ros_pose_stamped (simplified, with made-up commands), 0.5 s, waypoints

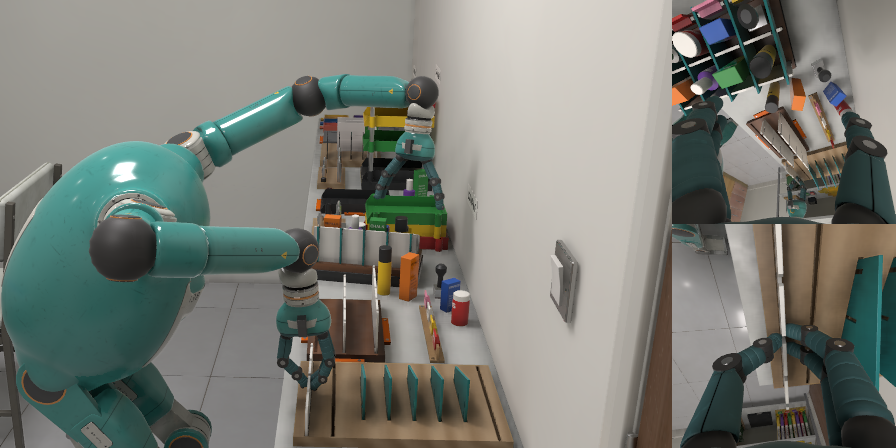R 393 -365 38, 9 0 -100, 100 1 9, 0, tips 0 -9 145, 12 8 146, -12 8 146. L 595 167 199, -8 -15 -98, 86 -51 1, 126, tips 0 75 145, 12 -74 147, -12 -74 147. Base. Camera 437 -1618 754, 0 94 -33, 100 1 2
right_pose: {position: {x: 0.3929, y: -0.3647, z: 0.0376}, orientation: {x: 0.704, y: 0.709, z: 0.032, w: 0.034}}
right_gripper: {position: 0.0000}
right_thumb: {thumb_x: 0.0000, thumb_y: -0.0091, thumb_z: 0.1453}
right_index: {index_x: 0.0115, index_y: 0.0078, index_z: 0.1463}
right_middle: {middle_x: -0.0115, middle_y: 0.0076, middle_z: 0.1465}
left_pose: {position: {x: 0.5951, y: 0.1669, z: 0.1988}, orientation: {x: 0.865, y: 0.495, z: -0.074, w: 0.047}}
left_gripper: {position: 0.1261}
left_thumb: {thumb_x: 0.0000, thumb_y: 0.0751, thumb_z: 0.1454}
left_index: {index_x: 0.0115, index_y: -0.0741, index_z: 0.1465}
left_middle: {middle_x: -0.0115, middle_y: -0.0741, middle_z: 0.1465}
base: {forward: 0.0000, left: 0.0000, turn_left: 0.000}

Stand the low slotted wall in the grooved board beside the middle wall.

right_pose: {position: {x: 0.3931, y: -0.3641, z: 0.0466}, orientation: {x: 0.703, y: 0.710, z: 0.032, w: 0.031}}
right_thumb: {thumb_x: 0.0000, thumb_y: 0.0143, thumb_z: 0.1324}
right_index: {index_x: 0.0115, index_y: -0.0092, index_z: 0.1373}
right_middle: {middle_x: -0.0115, middle_y: -0.0094, middle_z: 0.1375}
left_pose: {position: {x: 0.5950, y: 0.1670, z: 0.1989}, orientation: {x: 0.865, y: 0.495, z: -0.074, w: 0.047}}
base: {forward: -0.0001, left: 0.0000, turn_left: 0.000}
